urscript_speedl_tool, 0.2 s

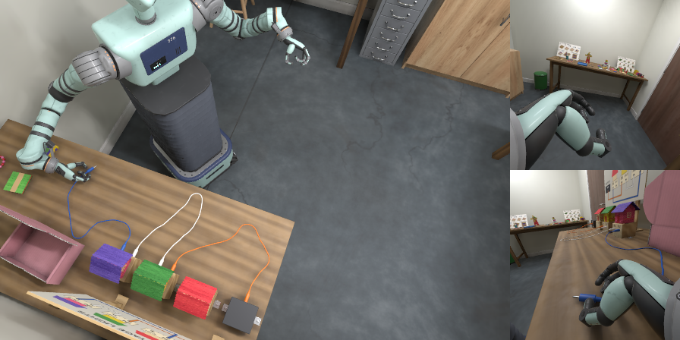R -663 1198 495, 66 64 39, 51 0 -86, 16, tips 14 19 90, 14 59 91, 5 36 63. L 167 1009 863, -5 53 -85, -100 0 5, 17, tips 14 -19 90, 14 -60 92, 5 -37 63. Base. Camera 1210, 0 92 38, 100 0 0

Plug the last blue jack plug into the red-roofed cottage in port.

speedl(in_tool([-0.016, 0.003, 0.047, 0.00, 0.00, 0.00]), a=5) # right
rq_move(204) # right
set_thumb([0.000, 0.000, 0.000]) # right
set_index([0.000, 0.000, 0.000]) # right
set_middle([0.000, 0.000, 0.000]) # right
speedl(in_tool([0.000, 0.000, 0.000, 0.00, 0.00, 0.00]), a=5) # left
rq_move(200) # left
set_thumb([0.000, 0.000, 0.000]) # left
set_index([0.000, 0.000, 0.000]) # left
set_middle([0.000, 0.000, 0.000]) # left
set_base([0.000, 0.000, 0.00])
